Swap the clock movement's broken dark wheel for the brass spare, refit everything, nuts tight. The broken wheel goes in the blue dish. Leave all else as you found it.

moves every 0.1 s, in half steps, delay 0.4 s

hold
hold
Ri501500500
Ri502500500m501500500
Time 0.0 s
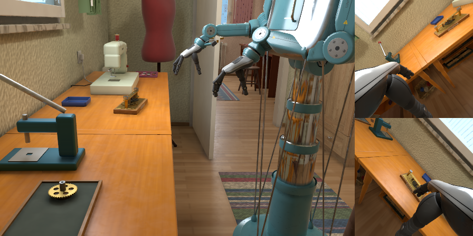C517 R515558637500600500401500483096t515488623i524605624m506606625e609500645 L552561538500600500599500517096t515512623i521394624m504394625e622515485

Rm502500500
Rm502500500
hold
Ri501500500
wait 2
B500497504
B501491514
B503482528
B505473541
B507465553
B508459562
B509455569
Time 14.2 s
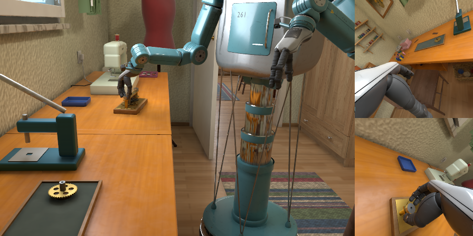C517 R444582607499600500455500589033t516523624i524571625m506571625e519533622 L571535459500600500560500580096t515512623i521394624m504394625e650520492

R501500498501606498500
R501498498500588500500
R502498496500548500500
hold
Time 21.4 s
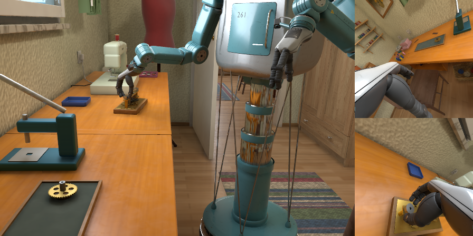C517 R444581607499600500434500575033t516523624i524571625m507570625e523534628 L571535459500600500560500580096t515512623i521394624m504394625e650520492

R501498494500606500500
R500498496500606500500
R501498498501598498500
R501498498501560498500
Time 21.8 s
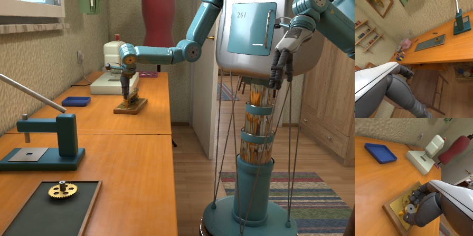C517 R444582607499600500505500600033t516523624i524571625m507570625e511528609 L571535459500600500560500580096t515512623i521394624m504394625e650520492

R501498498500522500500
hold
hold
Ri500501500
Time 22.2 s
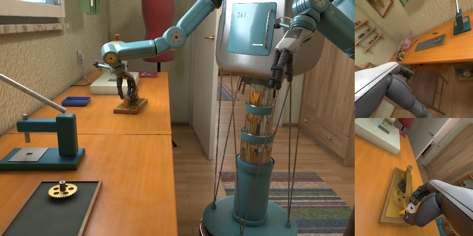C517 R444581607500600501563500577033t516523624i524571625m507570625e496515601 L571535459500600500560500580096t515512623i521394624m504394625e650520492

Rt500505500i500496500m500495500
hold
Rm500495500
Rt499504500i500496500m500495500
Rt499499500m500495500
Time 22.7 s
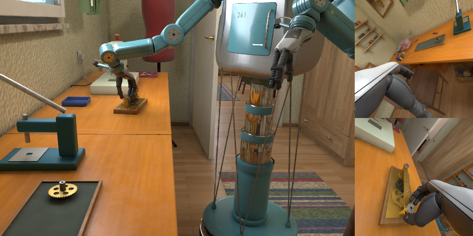C517 R444581607500600500565500576032t516524624i524571625m507570625e496515601 L571535459500600500560500580096t515512623i521394624m504394625e650520492

Ri500497501m500498500
Rt500499500i500496501m500500499
Ri500496500
Ri500493500
Rt500504499i499497499m500498500
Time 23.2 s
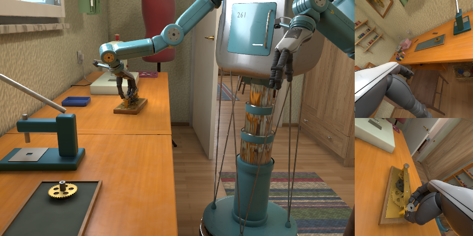C517 R444581607500600500564500576023t515526625i524565625m507564626e496515601 L571535459500600500560500580096t515512623i521394624m504394625e650520492

Rt501508498i499496498m500496499
Rt501509498i499496498
R498500499500472500500t501509498i499494498m499496498
R498500499500426500500
R500500500500394500500m500495498
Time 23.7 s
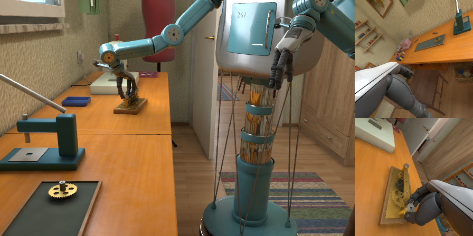C517 R444581607500600500564500576021t515527624i524562626m507563625e496515602 L571535459500600500560500580096t515512623i521394624m504394625e650520492

R501500498500384500500i499495499
R501500498500384500500t500509498
R500500500500384500500t500511497i499494498e571544595
R500500500500384500500t500512497m499494498e554528618
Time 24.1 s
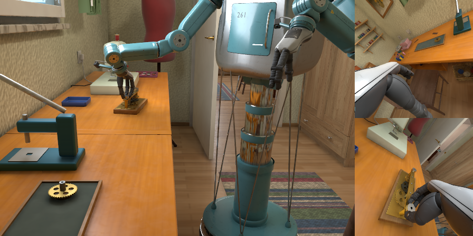C517 R444581607500600500526500597019t516528624i524561625m506563625e506524604 L571535459500600500560500580096t515512623i521394624m504394625e650520492

R500500500500384500500
R500500500500384500500t499512497
R499500502500384500500m500495498e515478634
R499500502501384498500
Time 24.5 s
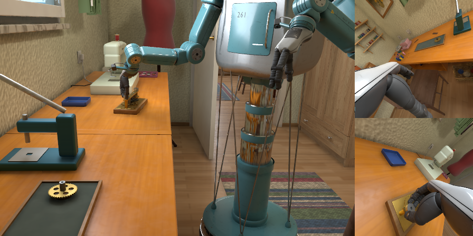C517 R444581607500600500446500584018t516528624i524561625m506563625e521534623 L571535459500600500560500580096t515512623i521394624m504394625e650520492

R499500502499384497500
R499500502498386499500e448416621
R500500500498388499500
R499500502499400497500
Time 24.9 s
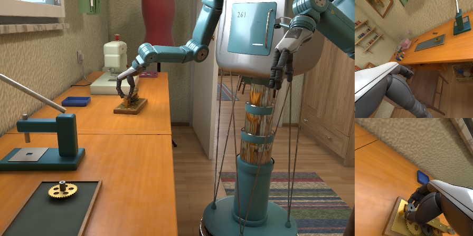C517 R444581606500600501401499516018t516529624i524562625m506563625e524530650 L571535459500600500560500580096t515512623i521394624m504394625e650520492

R497500503497420497500
R497500503499434497500t501509498i499496499
R497500503498438499500t501511497i499495499m500493498
R496500505500438500500t501509498m500494498e464476486
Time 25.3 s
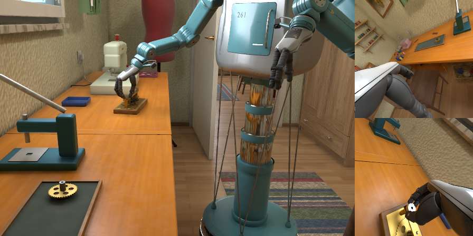C517 R445582606500600501420500441018t514529624i524561625m506564625e511511670 L571535459500600500560500580096t515512623i521394624m504394625e650520492

R497500503500438500500t500511497
R497500501501436498500i498493498
R497500501499428497500
R497502501501410498500
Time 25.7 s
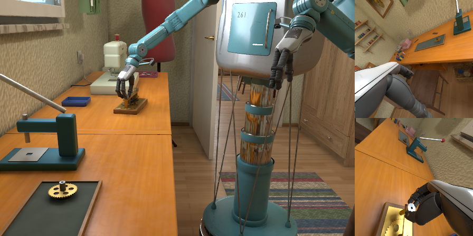C517 R444582606500600501455501411018t516529624i525562626m506562625e499498671 L571535458500600500560500580096t515512623i521394624m504394625e650520492

R497502501500394500500
R497502501500384500500
R498500499501396498500t498507498i499495498m500496498
R498498499501436498500t500501500i500499500m500499500
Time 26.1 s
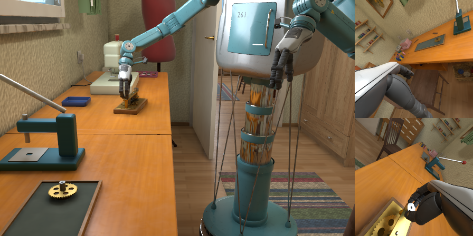C517 R444581607500600501497501400018t516529624i524562626m506563625e497502666 L571535459500600500560500580096t515512623i521394624m504394625e650520492

R498498499501474498500t500499500i500501500m500501500
Rt500498500i500501500m500501500
R501500498503510499500t500498500i500501500m500502500
R501502498503550499500t500497500i499502500m500502500
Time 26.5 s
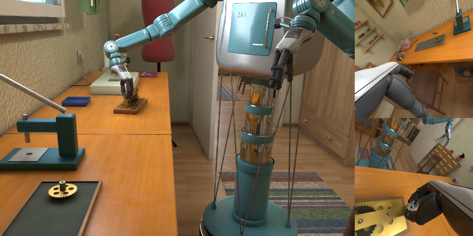C517 R444581607499600500566500425019t516529624i524563626m506563625e486505642 L571535458500600500560500580096t515512623i521394624m504394625e650520492

R500502500500588500500t500495500i499508499m500506500
R501500503499604502500t499495500i499508499e554492614
R502496501497604501500t499497500i500505499
R501496498497596501500i500501500m501502500
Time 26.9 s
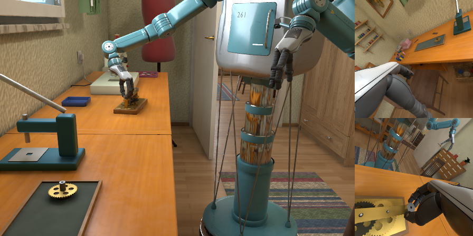C517 R444582606500600501558501418023t516527624i524565626m506565625e487505645 L571535458500600500560500580096t515512623i521394624m504394625e650520492

R498498499497586501500i500499500
R500500500499578502500
R503500497497570501500e517486530
R504498495496566500500t500501500e536520518
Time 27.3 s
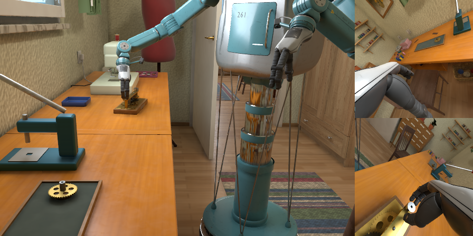C517 R444582607500600502490502401034t515522624i524572625m506570625e497502666 L571535459500600500560500580096t515512623i521394624m504394625e650520492

R502500496498568499500
R499500497500576500500e574580487
R496500500499586502500
R496500505501596503500
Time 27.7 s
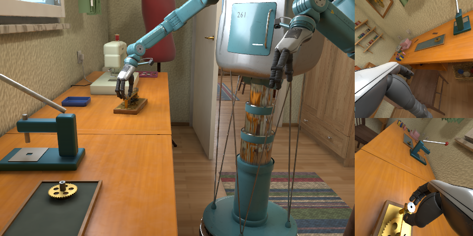C517 R444581606500600501442501418034t515522624i524571625m507571625e501500672 L571535459500600500560500580096t515512623i521394624m504394625e650520492

R498500504502604501500
R500500500502608501500
R501502498502608501500e531566382
R501502498502608501500
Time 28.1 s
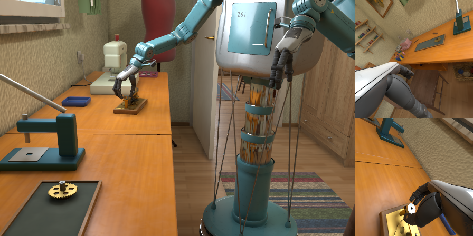C517 R444581606500600500407500464033t515523624i524571625m507571625e517518666 L571535459500600500560500580096t515512623i521394624m504394625e650520492

R501500498502608501500
R502500496501608498500
R502500496501608498500e460496379
R502502495501608498500
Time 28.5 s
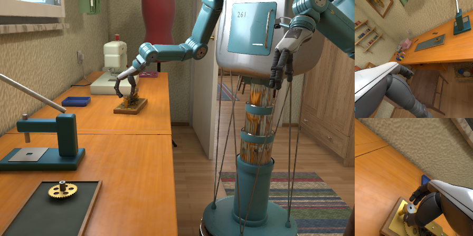C517 R444581607499600499408500539033t515523624i524571625m507571625e525532643 L571535459500600500560500580096t515512623i521394624m504394625e650520492

R500500496503606499500
R501500494501606498500
R502498495501606498500
R502498496501606498500
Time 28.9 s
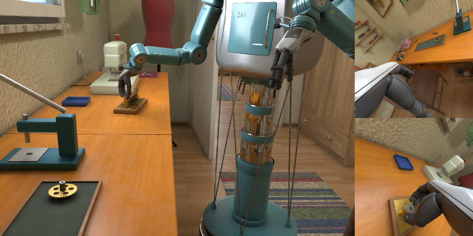C517 R444581607499600499462500592033t515523624i524571625m507571625e519533619 L571535459500600500560500580096t515512623i521394624m504394625e650520492

R501498498500604500500
R501498498500572500500
R501498498500532500500
R501500498
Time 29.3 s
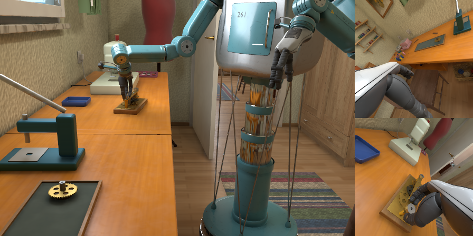C517 R444582607500600500536500593033t515523624i524571625m507571625e504522603 L571535459500600500560500580096t515512623i521394624m504394625e650520492

hold
hold
Rt500504500i500497500m500496500
Ri500496500
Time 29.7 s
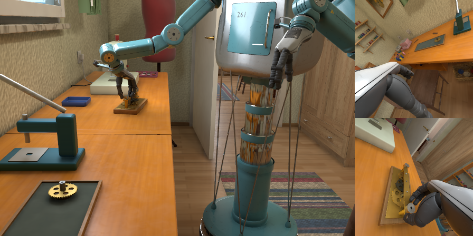C517 R444581607500600500565500576033t515523624i524571625m507571625e496515601 L571535459500600500560500580096t515512623i521394624m504394625e650520492

Rt500504500i500496500m500496500
Rt500503500i500496500m500496500
Rt500503500i500496500m500496500
Rt500503500i500496500m500496500
Rt500499500i500496500m500501500
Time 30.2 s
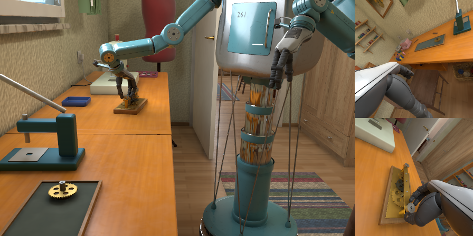C517 R444581607500600500564500576026t515527624i524568625m507567625e496514601 L571535459500600500560500580096t515512623i521394624m504394625e650520492

Rt499500500i500501500m499500500
Rt500505499i500499499m500498499
Rt501510498i499497499m500495499
R500500500500482500500t500506498i500498499m500497499
R499500502500440500500t500506498i500497499m500497499
R499500502500404500500t500507498
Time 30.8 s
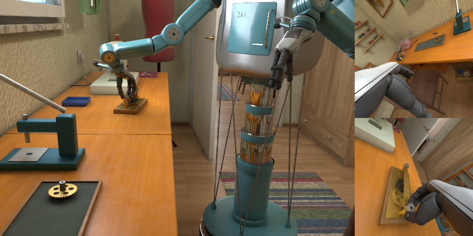C517 R444581607500600500564500577022t515528624i524564625m506565625e496514601 L571535459500600500560500580096t515512623i521394624m504394625e650520492

R500500500500386500500t501509498i499497499m500496498
R500500500501384498500t501510498i499496500m500495499
R500500500500384500500t501511497i499496499m500495498
R499500502500384500500t500512497i499495499e561538615
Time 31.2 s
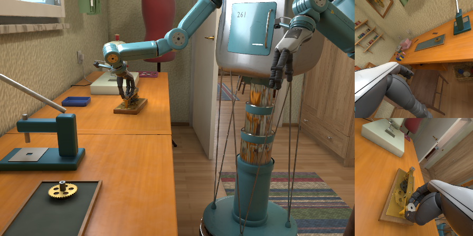C517 R444581607500600500532500595020t515529624i524563625m506564625e505523603 L571535458500600500560500580096t515512623i521394624m504394625e650520492

R499500502500382500500
R499500502500382500500e534502635
R499500502500384500500
R499500502498384499500
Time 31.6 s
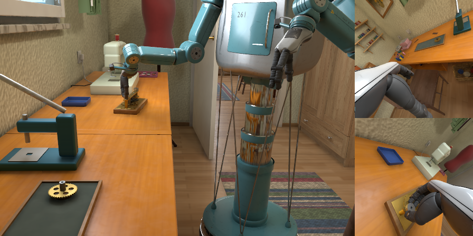C517 R444581606500600500452500588019t516529624i523563625m506563625e521534620 L571535459500600500560500580096t515512623i521394624m504394625e650520492

R497500501498384499500e479442635
R497500501498384499500
R500500500498386499500
R500500500496394498500
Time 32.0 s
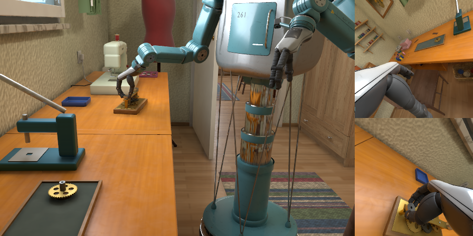C517 R444581606500600501403500522019t516530624i523563625m506564625e525531647 L571535459500600500560500580096t515512623i521394624m504394625e650520492

R497498501497412497500
R497498501499430497500
R497498501500436500500
R497500503500438500500
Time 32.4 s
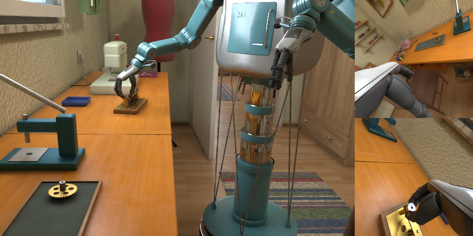C517 R445581606499600501417500444019t514530624i523563625m506564625e513513670 L571535459500600500560500580096t515512623i521394624m504394625e650520492

R497500503498436499500
R497498501499434497500
R498500499499428497500
R498500499500410500500
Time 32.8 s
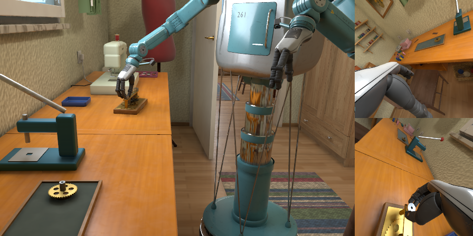C517 R444581607499600501453501412019t515530624i523563625m507564625e499499671 L571535459500600500560500580096t515512623i521394624m504394625e650520492

R498500499500394500500
R498500499501384498500
R501500498501392498500t499507498i500496499m500496499
R501498498501432498500t500502500i500499500m500499500
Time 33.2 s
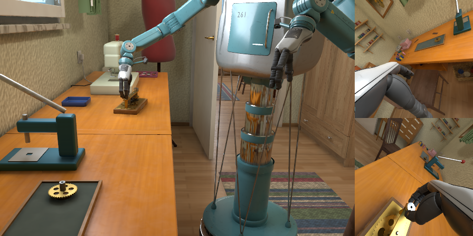C517 R444581607499600501504501400019t516530624i523564625m507564625e495504663 L571535459500600500560500580096t515512623i521394624m504394625e650520492

R501498498501472498500t500499500i500501500m500501500
Rt500499500m500501500
R501500498503508499500t499498500i499502500m500502500
R501500498503546499500t499498500i500502500m500502500
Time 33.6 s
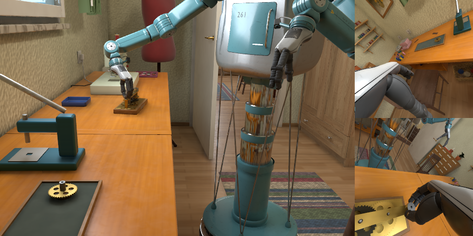C517 R444581607499600500566500425019t516530624i524564625m507564625e486505642 L571535458500600500560500580096t515512623i521394624m504394625e650520492

R500500500500584500500t499495500i500505500m500504500
R501500503499602502500t499495500m500504500
R502498501497604501500t499497500e550482603
R501498498497596501500
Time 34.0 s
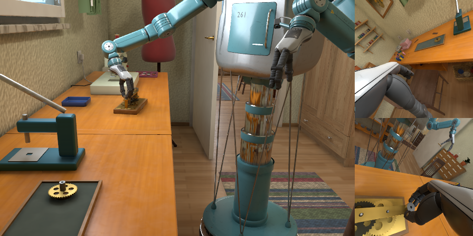C517 R444581606500600501559501419024t516527624i523567625m507566625e487505645 L571535458500600500560500580096t515512623i521394624m504394625e650520492

R500500500498588499500
R500500500497580501500
R503498499497570501500e519486530
R504498495497564501500e538520519
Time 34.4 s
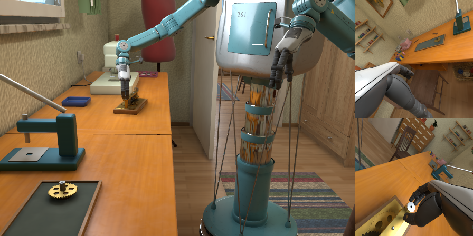C517 R444581607500600502492502400032t515523624i524571625m507570625e496503665 L571535459500600500560500580096t515512623i521394624m504394625e650520492

R502500495498566499500
R501500498500576500500e570576490
R497500501501586503500
R498500505501596503500
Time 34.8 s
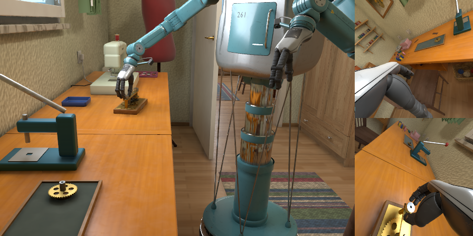C517 R444581606500600501443501418032t515523624i524571625m507570625e501500672 L571535459500600500560500580096t515512623i521394624m504394625e650520492

R498500504502604501500
R499500502502608501500
R498502499502608501500
R501502498502608501500e512548376
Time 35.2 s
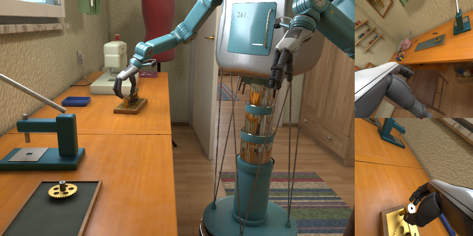C517 R444581606500600500407500463032t515523624i524571625m507570625e517518666 L571535459500600500560500580096t515512623i521394624m504394625e650520492

R502502496502608501500
R502500496502608501500
R502500496501608498500
R502500496501608498500
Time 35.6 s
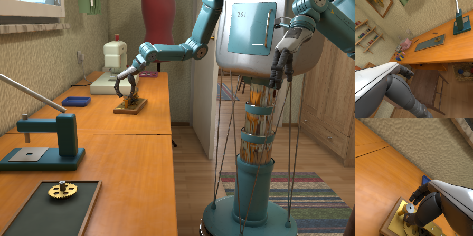C517 R444581607500600500407500538032t515523624i524571625m507570625e525532643 L571535459500600500560500580096t515512623i521394624m504394625e650520492

R502500496501606498500e437468400
R502500496501606498500
R500500496501606498500
R500500496501606498500
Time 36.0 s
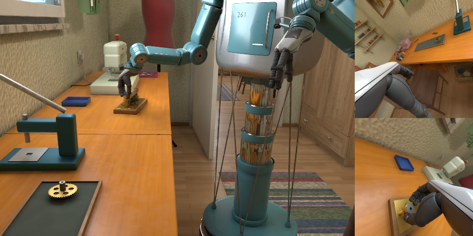C517 R444581607499600500460500592032t515523624i524571625m507570625e519533619 L571535459500600500560500580096t515512623i521394624m504394625e650520492

R502498496500606500500
R502498496500576500500
R501498498500534500500
hold
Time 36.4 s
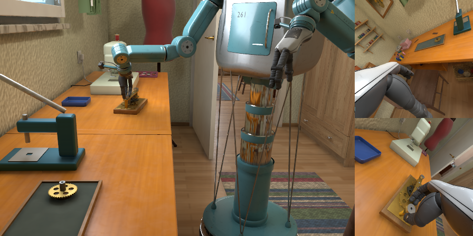C517 R444581607500600500535500594032t515523624i524571625m507570625e504522603 L571535459500600500560500580096t515512623i521394624m504394625e650520492

R500498500500500500500
hold
Rt500504500i500496500m500496500
Rt500506500i500495500m500495500
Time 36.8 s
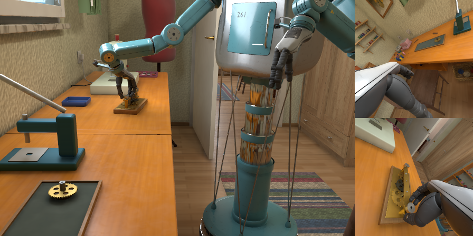C517 R444581606500600500564500577032t515523624i524571625m507570625e496515601 L571535459500600500560500580096t515512623i521394624m504394625e650520492

Ri500495500m500495500
Rt500505500i500495500m500495500
Rt500499500i500495500m500495500
Ri500497500m500498500
Rt500505499i500498499m500499499
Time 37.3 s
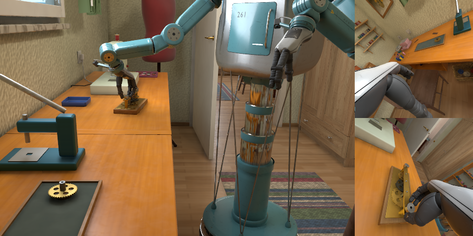C517 R444581606500600500564500577025t515527624i524567625m507567625e496515601 L571535459500600500560500580096t515512623i521394624m504394625e650520492

Rt501511497i499497498m500497498
Rt501515496i499495498m499495498
hold
R499500502500486500500i499494499
R499500502500446500500m500494498
